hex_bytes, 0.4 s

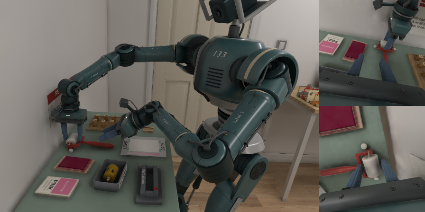R -315 482 814, 0 100 -1, -100 0 4, 48. L -170 418 739, -86 51 4, 5 0 100, 42. Base. Camera 520, 3 37 93, 100 -7 0

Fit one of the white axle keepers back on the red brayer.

7FF8008007FC80C80290C86FAEF9E78008008009E6800800800
